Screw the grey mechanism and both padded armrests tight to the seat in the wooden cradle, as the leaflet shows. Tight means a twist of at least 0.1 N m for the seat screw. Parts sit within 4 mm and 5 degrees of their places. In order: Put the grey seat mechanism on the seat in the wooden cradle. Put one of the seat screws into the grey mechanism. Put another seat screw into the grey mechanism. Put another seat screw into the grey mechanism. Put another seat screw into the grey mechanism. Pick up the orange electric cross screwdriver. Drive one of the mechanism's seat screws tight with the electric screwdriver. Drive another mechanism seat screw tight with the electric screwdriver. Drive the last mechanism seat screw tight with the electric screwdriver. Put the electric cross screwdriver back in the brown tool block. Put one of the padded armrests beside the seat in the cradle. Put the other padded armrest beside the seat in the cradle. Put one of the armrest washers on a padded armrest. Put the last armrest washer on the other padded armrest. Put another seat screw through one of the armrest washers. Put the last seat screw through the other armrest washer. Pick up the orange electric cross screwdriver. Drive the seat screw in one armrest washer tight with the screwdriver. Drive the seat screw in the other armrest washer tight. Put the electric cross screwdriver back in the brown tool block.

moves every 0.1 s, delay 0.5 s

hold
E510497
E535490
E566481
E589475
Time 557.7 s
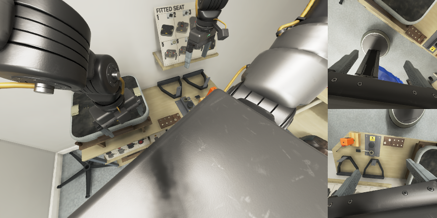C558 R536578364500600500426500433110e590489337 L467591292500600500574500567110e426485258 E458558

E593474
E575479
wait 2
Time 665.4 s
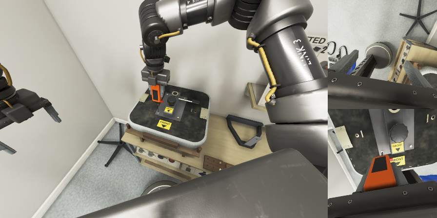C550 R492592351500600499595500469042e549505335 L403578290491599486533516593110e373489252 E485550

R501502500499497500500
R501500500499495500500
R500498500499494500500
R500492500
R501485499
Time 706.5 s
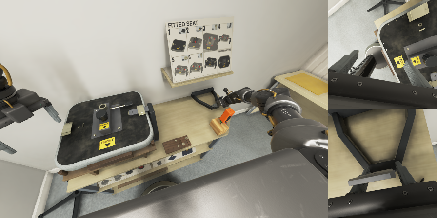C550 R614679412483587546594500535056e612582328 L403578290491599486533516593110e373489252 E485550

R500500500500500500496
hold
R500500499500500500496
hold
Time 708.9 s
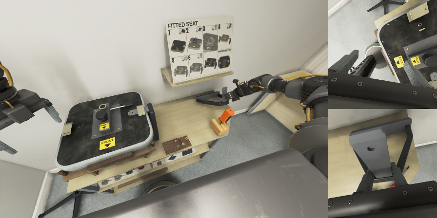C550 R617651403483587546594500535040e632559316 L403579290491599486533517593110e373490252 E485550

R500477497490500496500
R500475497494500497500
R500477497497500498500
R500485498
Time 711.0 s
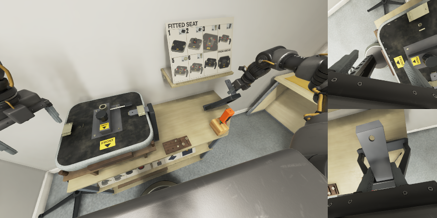C550 R619630397490596525594500535040e628546320 L403579290491599486533517593110e373490252 E485550

R491460479495518500500e501483495
R491461485495519501500e494475501
R491461489496519500500e491470502
R491459490497520500500e491469500
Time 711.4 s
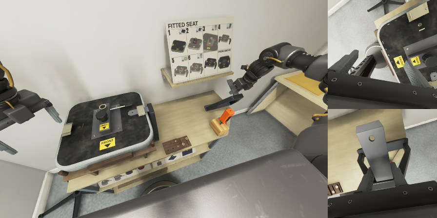C550 R617624390495597524597499526040e632544315 L403579290491599486533517593110e373490252 E485550

R490458489498520500500e490469500
R488457488499520501500e490465496
R487456487500520501500e490461492
R485456485501520500500e489460490
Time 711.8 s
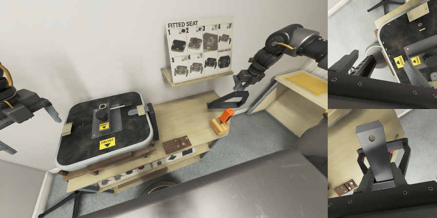C550 R614608382499599517600501501039e633536313 L403579290491599486533517593110e373489252 E485550

R483457483502520499500e488460488
R480460481502520499500e487462488
R478462480501520500500e485464489
R474467479500520500500e482466491
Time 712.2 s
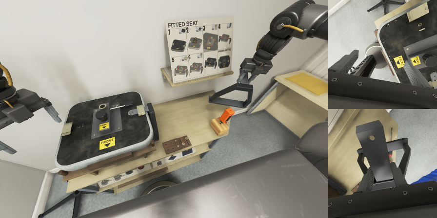C550 R610593378503599513596501474039e629524313 L403578290491599486533517593110e373489252 E485550

R471471480499520501500e481470493
R467476480499520502500e481475495
R464479480498520503500e481478497
R462482479498519503500e481479497
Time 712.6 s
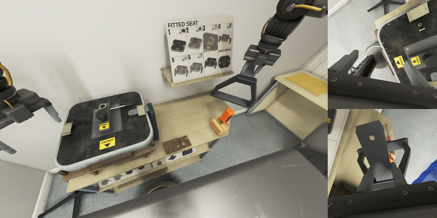C550 R604578372507599513585501448039e625509308 L403579290491599486533517593110e373489252 E485550

R461484479497519504500e482483499
R460486480498519504500e485488500
R459486480498519505500e487490501
R459486480499519505500
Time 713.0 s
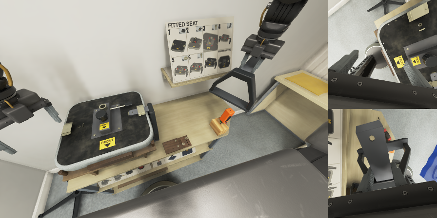C550 R592568364508599509567501426039e618497305 L403579290491599486533517593110e373489252 E485550

R459485480499519505500
R459484480499519504500e484485496
R459482479499520504500e482482493
R458481479499520504500e483484494
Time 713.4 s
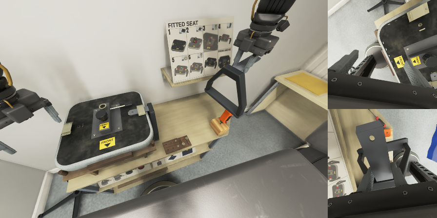C550 R577562356505600503545501411039e612491305 L403578290491599486533517593110e373489252 E485550

R458481479500519504500e485489497
R460482480500518504500e485490498
R462482481500518503500
R466484483500516503500
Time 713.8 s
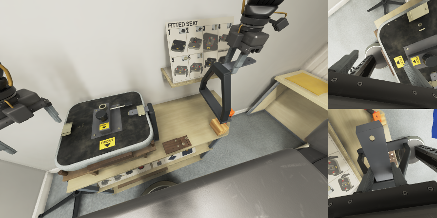C550 R562557348500600501520501402039e608487304 L403579290491599486533517593110e373489252 E485550

R471487486501514503500
R478490490501510503500
R485492493500507502500
R492495496
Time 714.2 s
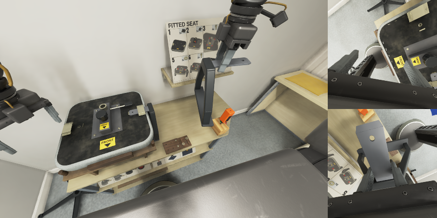C550 R547551341496600501493501400039e602482302 L403579290491599486533517593110e373489252 E485550

hold
hold
hold
hold
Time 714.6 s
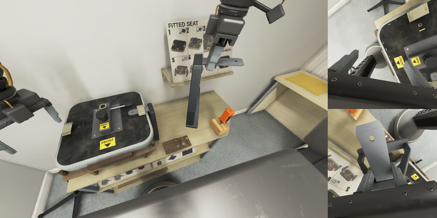C550 R537547336493600503475501403039e598480302 L403579290491599486533516593110e373489252 E485550

hold
hold
R500499500
hold
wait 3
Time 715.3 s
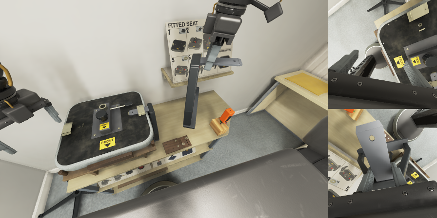C550 R535546335493600503473501404039e597479302 L403579290491599486533516593110e373489252 E485550

B500500504
B500500512
B500500522
B500500531
L498500498 B500500539
B500500547
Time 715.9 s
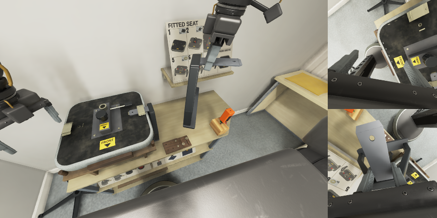C550 R535546335493600503473501404039e597479302 L403579290491599486533517593110e373489252 E485550

B500500555
R499498499 B500500562
L499500499 B500500567
R498497499 B500500573
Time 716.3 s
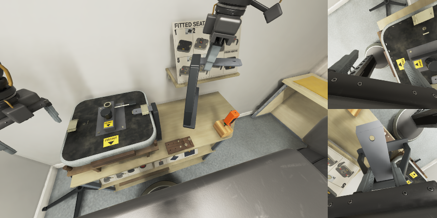C550 R535547335493600503473501404039e596479302 L403579290491599486533517593110e373489252 E485550

R498497499 B500500577
L499500498 B500500582
B500500584
B500500586
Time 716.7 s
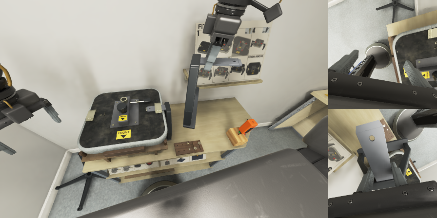C550 R535546335493600503473501404039e597479302 L403579290491599486533517593110e373489252 E485550

B500500586
B500500586
B500500584
B500500581
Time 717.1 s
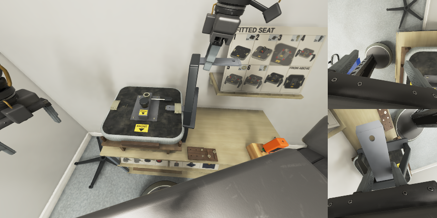C550 R535546335493600503473501404039e596479302 L402579290491599486533517593110e373489252 E485550

B500500579
B500500575
B500500569
R501498499 B500500564
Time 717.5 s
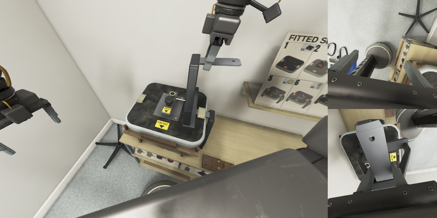C550 R535546335493600503474501404039e596479302 L402579290491599486533516593110e373489252 E485550

B500500556
L501499500 B500500549
B500500541
B500500533
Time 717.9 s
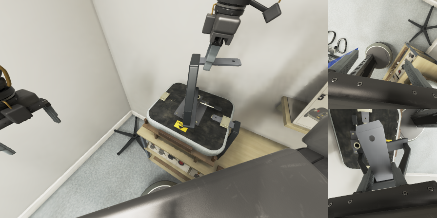C550 R535546335493600503474501404039e597479303 L402579290491599486533516593110e373489252 E485550

R501498499 L501500500 B500500524
R502498499 B500500516
hold
hold
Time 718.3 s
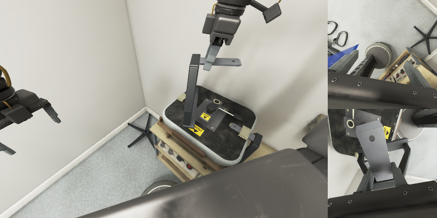C550 R535546335493600503474501404039e597479303 L402579290491599486533516593110e373489252 E485550

hold
R496503508501502502500 B500500500
R490508519501505503500
R482515533501509504500
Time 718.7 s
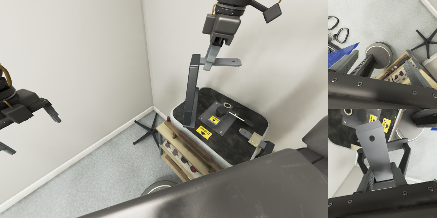C550 R535546335493600503474501404039e597479303 L403579290491599486533516593110e373489252 E485550

R478520542501511505500
R475525548502513506500e482517530
R476527550503514507500e481519529
R477529549503513506500e480521529
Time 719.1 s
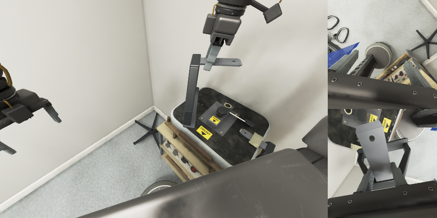C550 R535547336492600503473501404039e596480303 L403579290491599486533516593110e373489252 E485550

R480531547503512506500e481523529
R484536545503511504500e482525528
R490541543502511503500e484528527
R496545538501509502500e486529525
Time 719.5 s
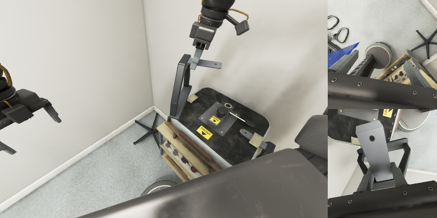C550 R527555351487599506459500409039e591485313 L403579290491599486533516593110e373489252 E485550

R501548535500508501500e488530523
R505550531500507500500e489532522
R508552528500506499500e490538523
R509552526499505499500e492541522
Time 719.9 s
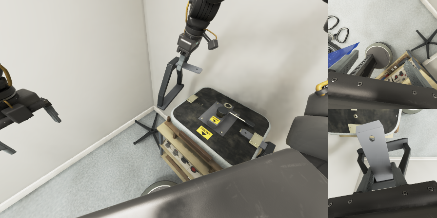C550 R519568370481597513444500417039e584494325 L403579290491599486533516593110e373489252 E485550

R510552525499505499500
R511553524498505499500
R511551522499504499500e488542516
R510545519499503499500e489540513
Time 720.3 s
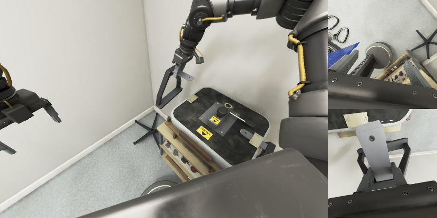C550 R519588385482597515435500424039e578506334 L403579290491599486533516593110e373489252 E485550

R508536516500503499500e490532509
R506526512500502499500e490523506
R504517508500502500500e491514504
R502508503
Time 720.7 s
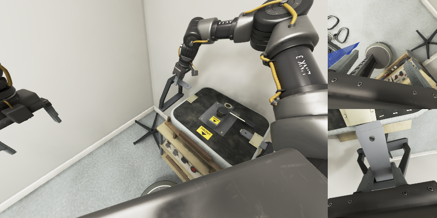C550 R523609395486598514430500429039e574522342 L403579290491599486533517593110e373489252 E485550

hold
R500497499
hold
hold
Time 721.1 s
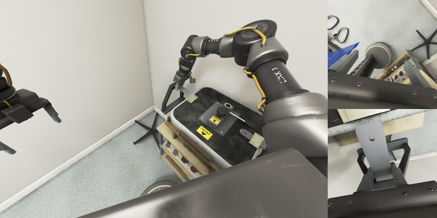C550 R526625402488599513427500432039e570536346 L403579290491599486533517593110e373489252 E485550

hold
hold
R499497500
hold
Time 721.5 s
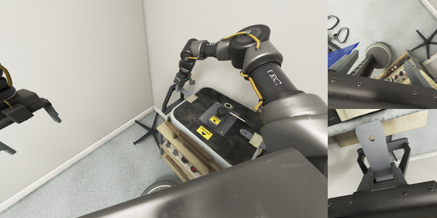C550 R527628403489599512426500433039e569537346 L403579290491599486533517593110e373489252 E485550

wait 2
R500498499
R500500498
R501502497
R501503497
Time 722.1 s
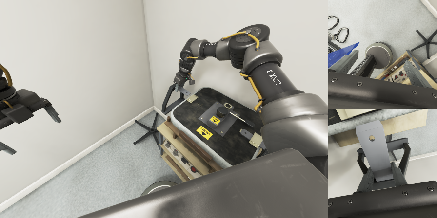C550 R526628403488599512426500433039e569537346 L403579290491599486533517593110e373489252 E485550

R501503497501500500500
R500503497
R501502497
R501501496
R503500496
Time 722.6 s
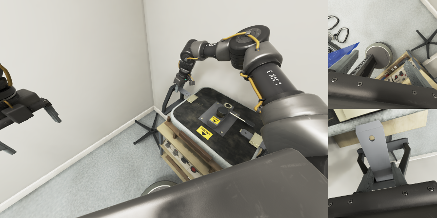C550 R526629403489599513426500433039e569538346 L403579290491599486533517593110e373489252 E485550

R504499495
R505498495
R504497495
R504497495
